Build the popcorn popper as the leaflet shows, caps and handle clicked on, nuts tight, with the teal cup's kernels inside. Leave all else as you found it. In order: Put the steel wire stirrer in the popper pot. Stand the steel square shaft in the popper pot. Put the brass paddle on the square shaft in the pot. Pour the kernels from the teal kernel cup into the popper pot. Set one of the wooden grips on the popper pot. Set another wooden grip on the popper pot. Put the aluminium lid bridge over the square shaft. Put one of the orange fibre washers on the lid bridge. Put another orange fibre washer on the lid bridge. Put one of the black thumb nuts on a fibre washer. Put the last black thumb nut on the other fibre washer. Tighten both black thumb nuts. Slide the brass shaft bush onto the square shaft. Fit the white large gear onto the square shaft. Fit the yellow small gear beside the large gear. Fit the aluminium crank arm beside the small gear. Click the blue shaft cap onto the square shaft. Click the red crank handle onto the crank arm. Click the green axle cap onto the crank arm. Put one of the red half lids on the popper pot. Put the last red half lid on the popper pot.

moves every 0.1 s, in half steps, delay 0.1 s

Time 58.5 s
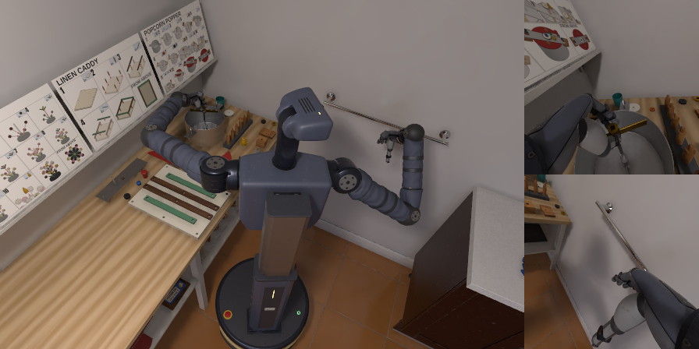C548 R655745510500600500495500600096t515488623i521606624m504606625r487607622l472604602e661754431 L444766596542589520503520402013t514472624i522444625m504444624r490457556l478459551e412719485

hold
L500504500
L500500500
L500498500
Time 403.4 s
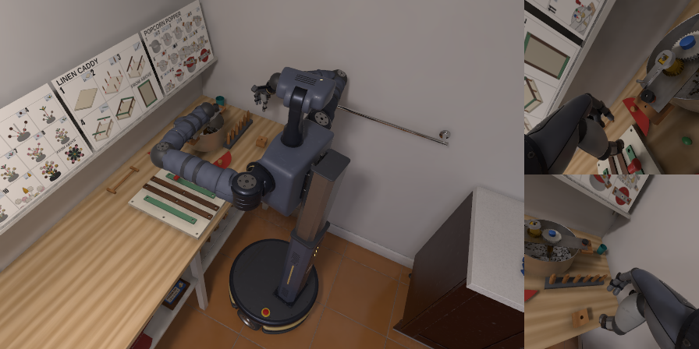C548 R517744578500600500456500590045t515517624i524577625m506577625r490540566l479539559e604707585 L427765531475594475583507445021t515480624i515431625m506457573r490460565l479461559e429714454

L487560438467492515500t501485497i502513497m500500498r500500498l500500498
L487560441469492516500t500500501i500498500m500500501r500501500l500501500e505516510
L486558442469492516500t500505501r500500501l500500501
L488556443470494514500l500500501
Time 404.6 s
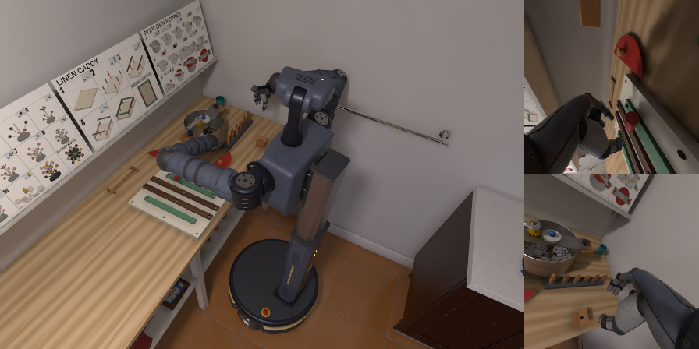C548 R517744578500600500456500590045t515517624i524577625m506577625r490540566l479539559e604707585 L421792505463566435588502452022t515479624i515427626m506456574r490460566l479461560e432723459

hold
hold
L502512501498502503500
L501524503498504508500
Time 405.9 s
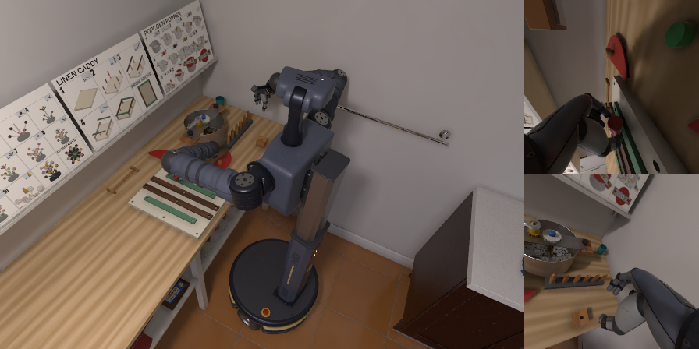C548 R517744578500600500456500590045t515517624i524577625m506577625r490540566l479539559e604707585 L421801506459564435587505450016t515475625i515431625m506457575r490460566l479461559e435729462

Lt500494500i500505500
Lt499495500i500506500
Lt499495500
Lt500496499i500504499m500500499r500500499
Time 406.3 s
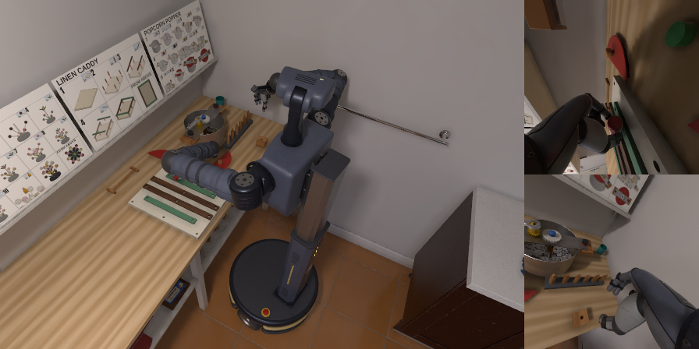C548 R517744578500600500456500590045t515517624i524577625m506577625r490540566l479539559e604707585 L421801506459564435587505450008t515469625i515437626m506457575r490460567l479461559e435729462

L501502498t501490496i501509496m500500497r500500497l500500498
Lt502484494i503515494l501500497
Lt502483494i503516494m500500497r500500497
L500500500m500500497r500500497l501499497
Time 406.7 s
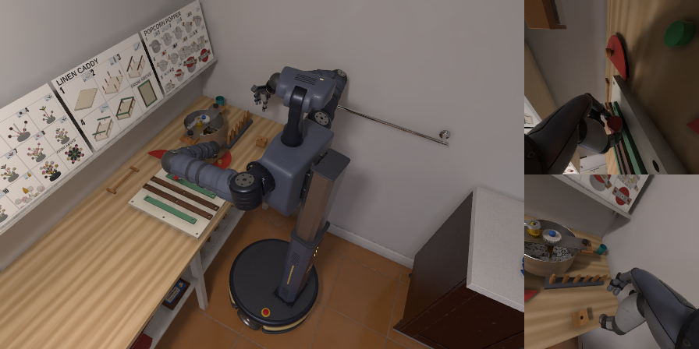C548 R517744578500600500456500590045t515517624i524577625m506577625r490540566l479539559e604707585 L421801506459564435587505450006t515468624i515438625m507456572r490460564l479461558e435729462

Lm500500497r500500497
Lm500500497r500500497l500500498
Lm500500497r500500497l500500498
L500492500501500498500
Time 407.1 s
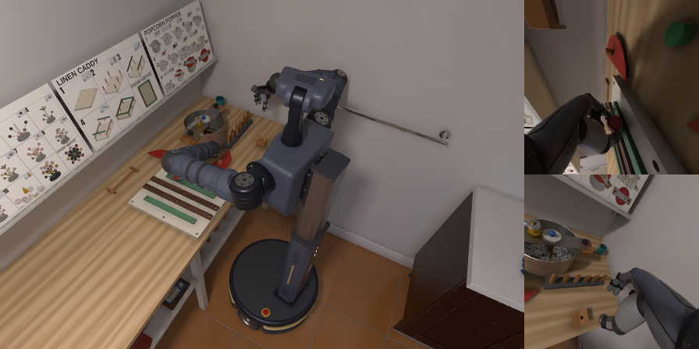C548 R517744578500600500456500590045t515517624i524577625m506577625r490540566l479539559e604707585 L421801506459564435587505450006t515468624i516438625m507456568r490460560l479460554e435729462

L501480503504500498500m500500497r500499497l500499498e496480500
L501472506509498496500e491476492
L506472509517498492500m500500497l500499498
L507474511525498487500m500499498r499499499
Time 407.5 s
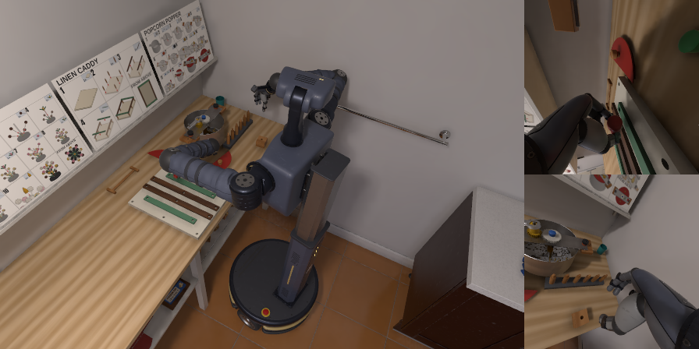C548 R517744578500600500456500590045t515517624i524577625m506577625r490540566l479539559e604707585 L422797507462570439587505451006t515468624i516438625m507456564r490459557l479459552e433725460

L507474516529498483500
L508478517532496482500
L508486517535496482500t503484495r500498499
L508494517535498482500e484498462
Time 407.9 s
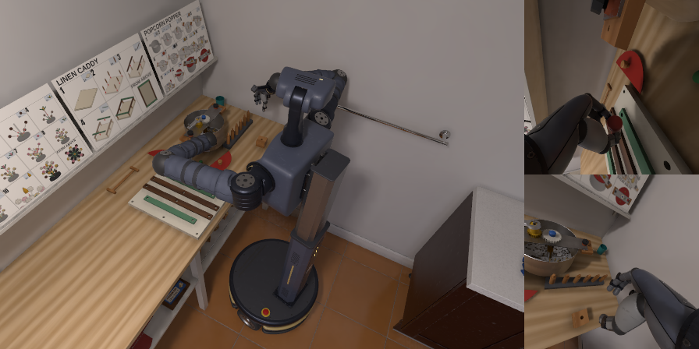C548 R517744578500600500456500590045t515517624i524577625m506577625r490540566l479539559e604707585 L423793511471584454589505454006t515468624i516438625m507455563r490458556l478459551e430723454

L508500517535498482500
L508502517534496483500
L509502515534496483500
L509502515537498483500
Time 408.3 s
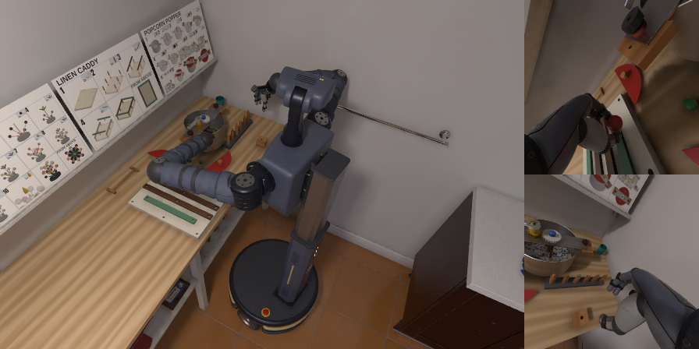C548 R517744578499600500456500590045t515517624i524577625m506577625r490540566l479539559e604707585 L426793516486597480591505458006t516468624i516438625m507455563r490457556l478459551e426725443

L509504515537498483500
L508504517536496484500e494518461
L508506517534496483500e494514461
L508506517534496483500
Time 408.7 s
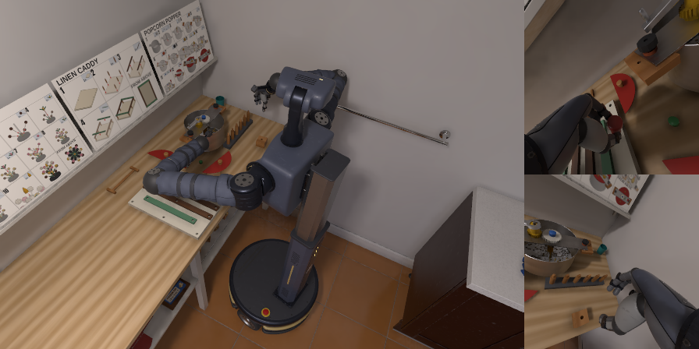C548 R517744578500600500456500590045t515517624i524577625m506577625r490540566l479539559e604707585 L428794520497600503592504461006t516468624i516438625m507455563r490457556l478459551e424728436

L509510515536498484500
L509514515536498484500
L509518515536496484500
L509518515534496486500
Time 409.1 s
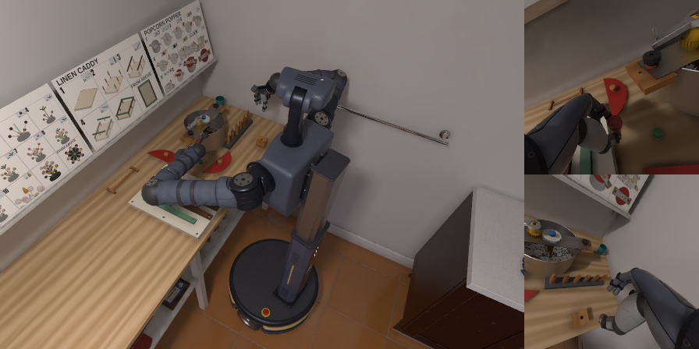C548 R517744578500600500456500590045t515517624i524577625m506577625r490540566l479539559e604707585 L431797526509595531593502464006t516468624i516438625m507455563r490457556l478459551e424736426

L509522512529498487500
L507524511525498490500e508528479
L504528509521498492500
L504526505516500493500
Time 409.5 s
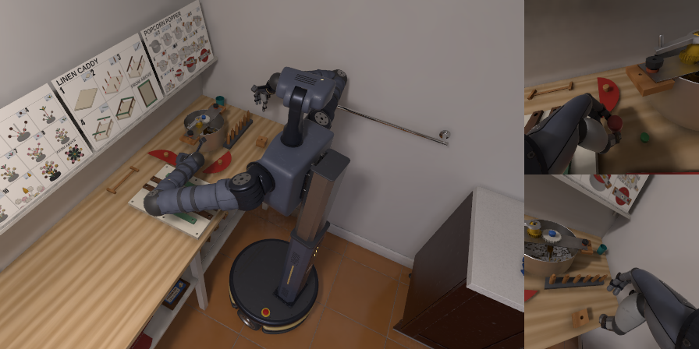C548 R517744578499600500456500590045t515517624i524577625m506577625r490540566l479539559e604707585 L433802529516586548594502466006t516468624i516438625m507455563r490457556l478459551e426743421

L502522504
L500516500504500498500
L502508501
hold
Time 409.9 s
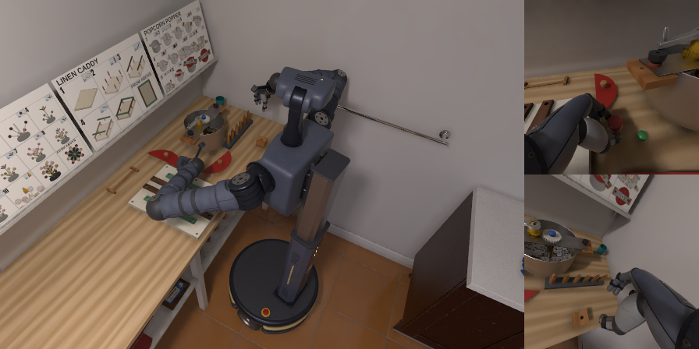C548 R517744578500600500456500590045t515517624i524577625m506577625r490540566l479539559e604707585 L433805529518584552594501466006t516468624i516438625m507455563r490457556l478459551e427746420

hold
hold
L498506499
L498514499499500502500
L500514500
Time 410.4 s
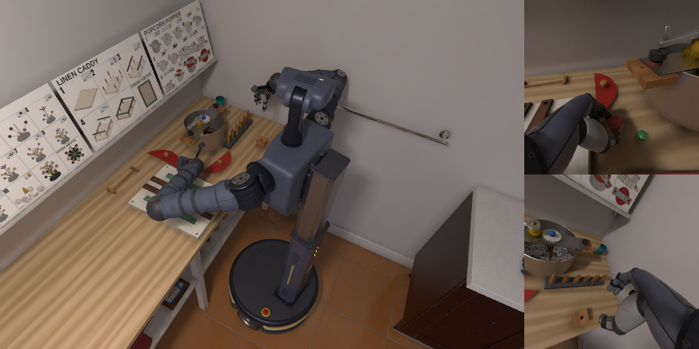C548 R517744578500600500456500590045t515517624i524577625m506577625r490540566l479539559e604707585 L433806529518584552594501466006t516468624i516438625m507455563r490457556l478459551e428746420

L500512500
hold
Lt501488496i501512496
L501500498t500496499i500504499
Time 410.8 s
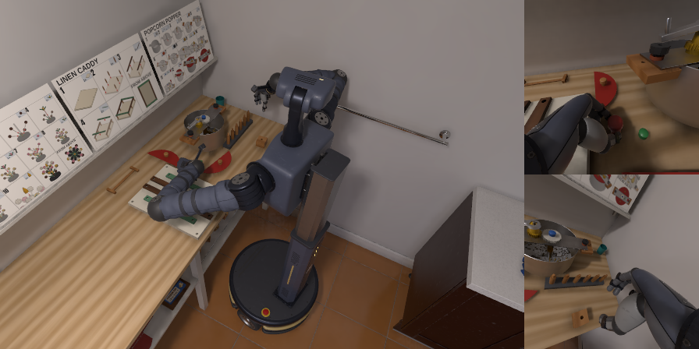C548 R517744578500600500456500590045t515517624i524577625m506577625r490540566l479539559e604707585 L433808529518584551594501466006t516468624i516438625m507455563r490457556l478459551e428747421

Lt500501500i500499500
Lt500502500i501498500
Lt500503500i500497500
Lt500504500i500496500
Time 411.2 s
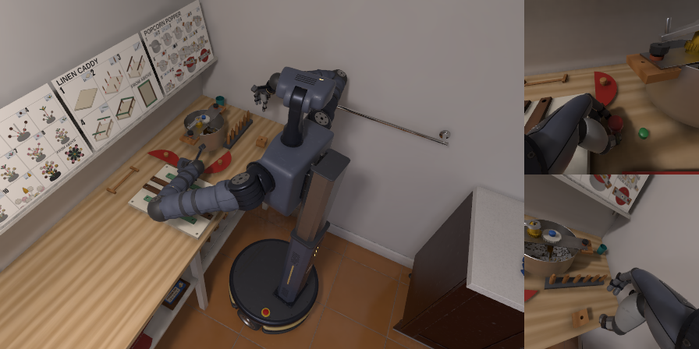C548 R517744578500600500456500590045t515517624i524577625m506577625r490540566l479539559e604707585 L433808529518584551594501466010t516471624i516435625m507455563r490457556l478459551e428747421

Lt500510500i500491500m500501505r500502504l500500503
Li500492500m500502507r500501504l500501503
Lt499506500m500501507r500502507l501502506
Li499498500m499500506r500501504l500501503
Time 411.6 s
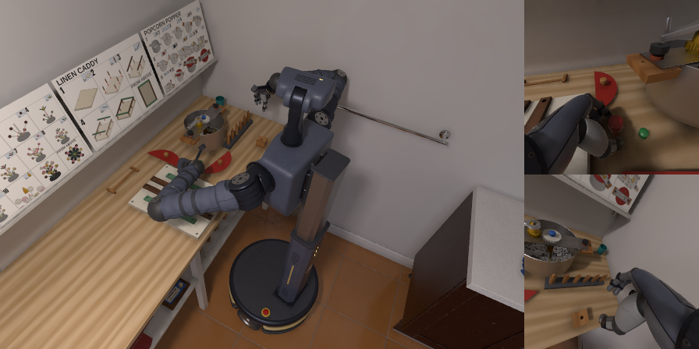C548 R517744578500600500456500590045t515517624i524577625m506577625r490540566l479539559e604707585 L433808529518584551594501466023t516480624i516426625m507457570r490459560l478460555e428747421

Lr500500503l500500503
Lr500500502l500500502
Lm500500501r500500502
Lr500500502l500500502
Lr500500502
L500498500r500501501l501500501
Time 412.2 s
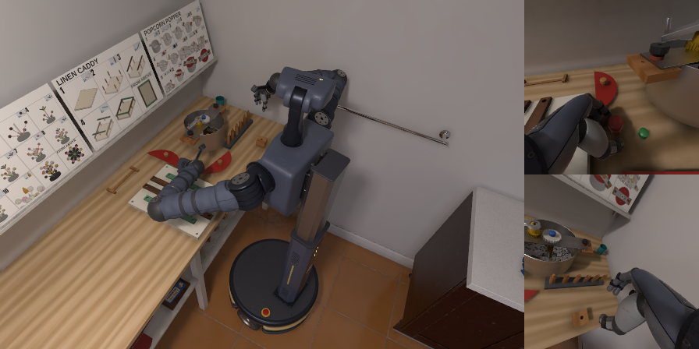C548 R517744578500600500456500590045t515517624i524577625m506577625r490540566l479539559e604707585 L433808529518584551594501466024t515481624i515426625m506457574r490459566l478460559e428747421

L502490504506500499500
L504480509510500495500
L508472514515500491500
L511468521519502488500
